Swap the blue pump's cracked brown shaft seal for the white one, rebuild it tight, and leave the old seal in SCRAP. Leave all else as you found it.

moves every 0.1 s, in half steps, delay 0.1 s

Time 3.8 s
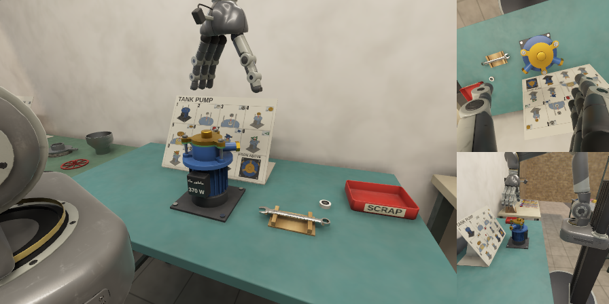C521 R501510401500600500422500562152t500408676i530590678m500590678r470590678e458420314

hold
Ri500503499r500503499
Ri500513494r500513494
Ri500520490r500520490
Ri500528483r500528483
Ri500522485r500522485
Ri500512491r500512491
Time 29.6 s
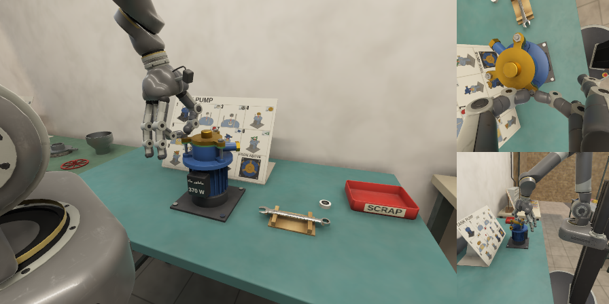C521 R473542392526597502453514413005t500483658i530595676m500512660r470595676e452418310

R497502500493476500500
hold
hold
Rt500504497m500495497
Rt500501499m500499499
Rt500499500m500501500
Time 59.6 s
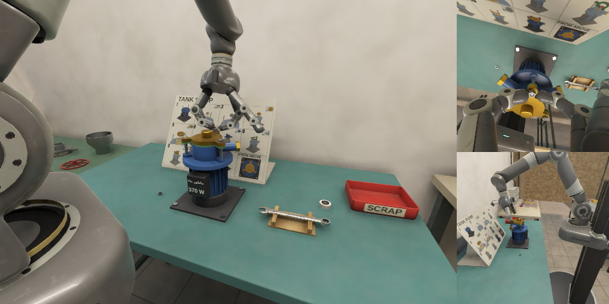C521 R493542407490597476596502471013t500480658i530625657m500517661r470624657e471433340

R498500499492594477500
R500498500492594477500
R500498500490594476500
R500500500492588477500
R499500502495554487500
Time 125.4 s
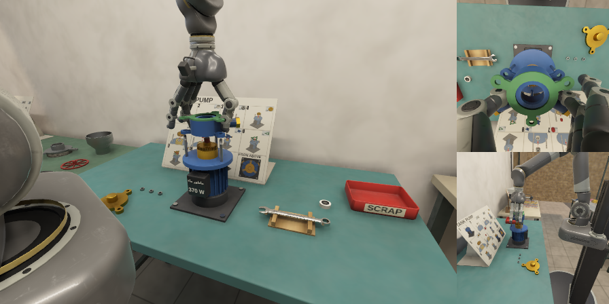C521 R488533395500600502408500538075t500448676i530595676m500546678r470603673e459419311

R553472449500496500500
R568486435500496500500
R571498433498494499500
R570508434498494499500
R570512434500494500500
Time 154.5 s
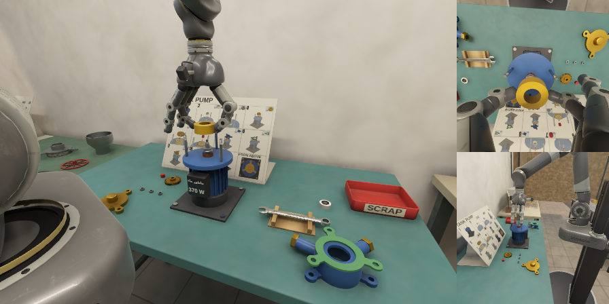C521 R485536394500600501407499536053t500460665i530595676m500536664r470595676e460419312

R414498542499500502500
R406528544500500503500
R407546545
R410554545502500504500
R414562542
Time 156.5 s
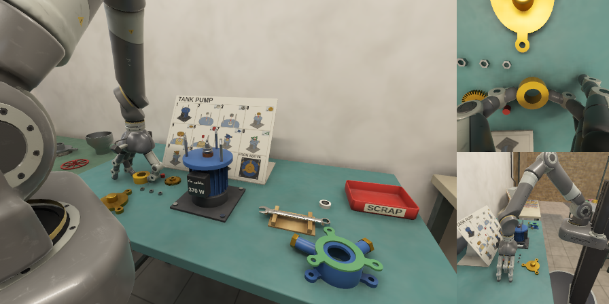C521 R424589424494600502407494536053t500460665i530594676m500537665r470594676e458447363

Rt500503499m500496499
Rt500499500m500499500
Rt500498502m500501502
Rt500498504m500502505
Rt500497506m500503506
hold
R500500500
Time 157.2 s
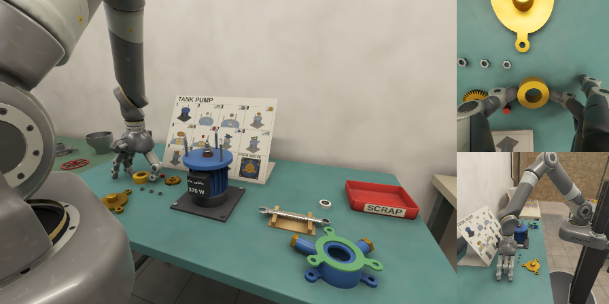C521 R424589424494600502407494537058t500460668i530594676m500541670r470594676e457447362

R500498500t500496503
R503494500t500495502
R503488500
R500474500
R498464499i500502499m500500501r500502499
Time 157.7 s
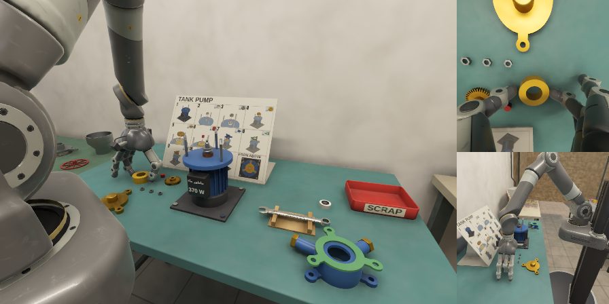C521 R424586424494600502407494536062t500456672i530594676m500542671r470594676e458445360

R501474498t500500499i500515492r500515492
Ri500520489r500520489
Ri500517490m500501500r500517490
Rt500500499i500514490r500514490
R501494498t500502497i500513490m500497494r500513490
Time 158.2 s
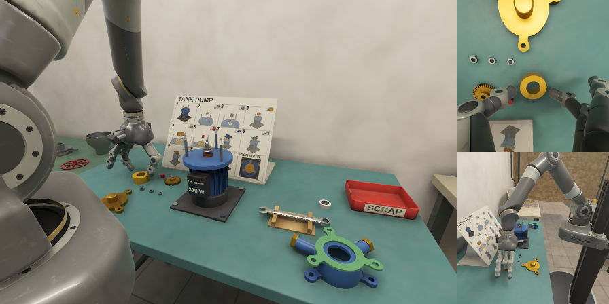C521 R424582424494600502407493537063t500456671i530613666m500542672r470613666e458443358

R510466497t500508491m500488488
R521436491t500511488
R542418478t500509490m500490493
R563416469498500499500t500506494m500499498
R576422465t500503498m500497499
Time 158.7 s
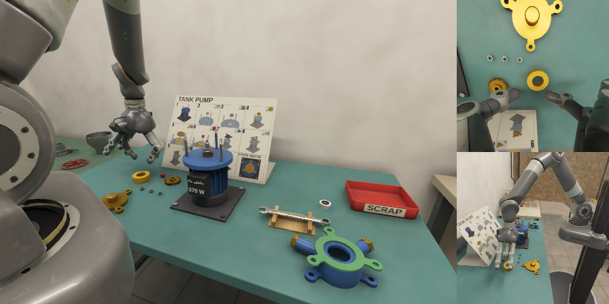C521 R429570421494600503407493536041t500466660i530625657m500530661r470625657e460436349

R581428461498500499500t500502501m500498500
R586432458498500496500t500493506i500499501m500496499r500499501
R589438457t500502501i500499500m500499500r500499500
R591444457497500498500
R595448454i500501499r500501499
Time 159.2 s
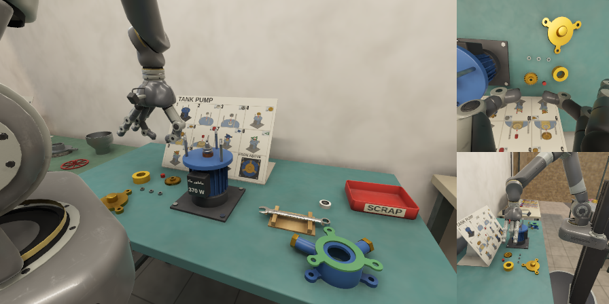C521 R455548409496600503407495536036t500467659i530623658m500527660r470623658e463423324

R597452453497500498500t500502499
R597456453
R598468454497502498500
R591484457497502498500
R562510470497500498500
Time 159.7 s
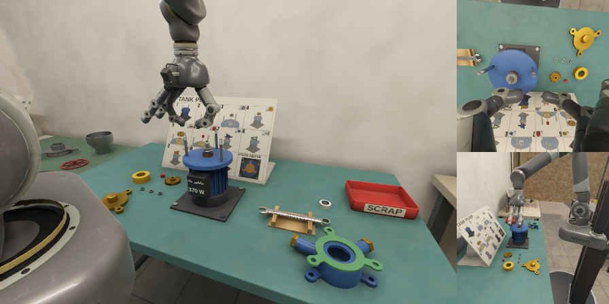C521 R481537397497600502407497536033t500471658i530625656m500527660r470625656e461419312

R528530485
R510526497
hold
R500500500
hold
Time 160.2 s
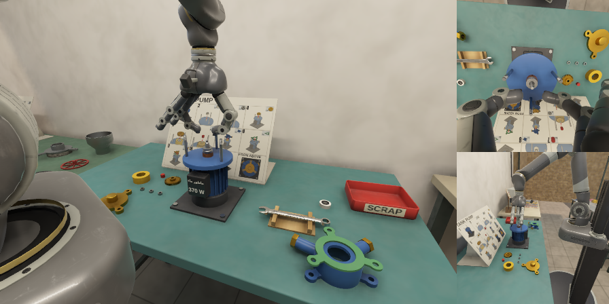C521 R487541394498600500407498536033t500471658i530625656m500527660r470625656e463420313

hold
hold
hold
R500506500
R500518500
R500538500
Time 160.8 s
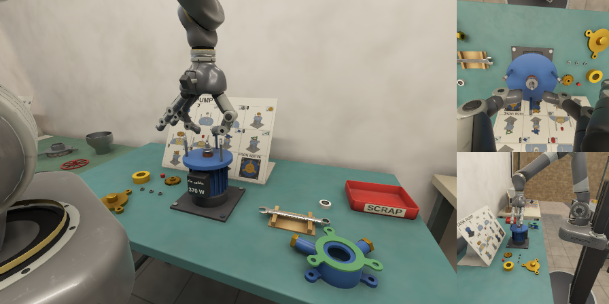C521 R487542394498600501407498536033t500471658i530625656m500527660r470625656e463420313

R501552498
R501548498
R500534500
R498516499
hold
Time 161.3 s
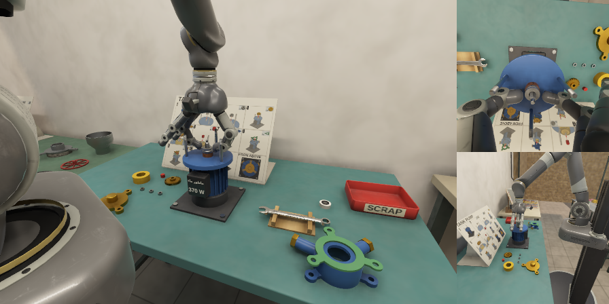C521 R487553394498600500407498536033t500471658i530625656m500527660r470625656e468423319

hold
R500500500
Rt500504500m500496500
Rm500495500
Rt500504500
Rt500504500m500495500
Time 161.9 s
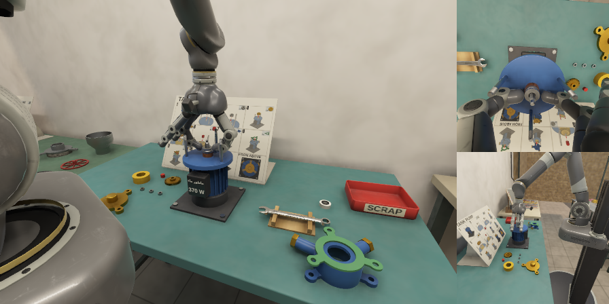C521 R487553394498600501407498536027t500473658i530625656m500524660r470625656e468423319

Rt500498500m500500501
Rt500500499i500498502m500497499r500498502
Rt500502498i500493506m500495497r500493506
Rt500504497m500493496r500493506
Rt500504498i500493506m500494497r500493506
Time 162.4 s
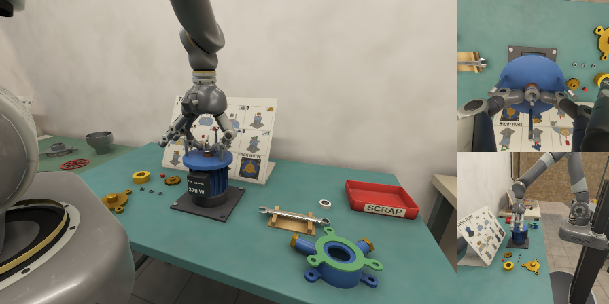C521 R487553394498600501407498536025t500473658i530623658m500522660r470623658e468423318

Rt500505498i500492506m500493498r500492506
Ri500492506r500492506
Ri500492506r500492506
Ri500492505r500492505
R500496500i500493505m500493497r500493504
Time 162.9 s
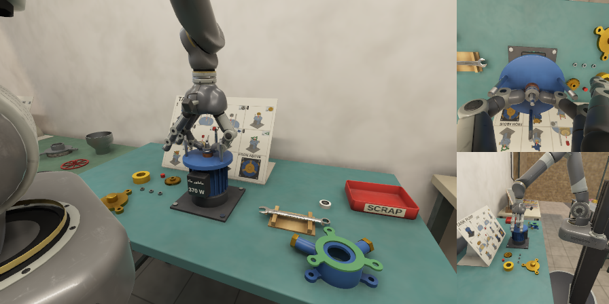C521 R487553394498600501407498536023t500474657i530611668m500521660r470611668e468423318

R500480500
R500462500i500497502r500495503
R500454500i500502499r500494503
R497454500
R487460508i500502499
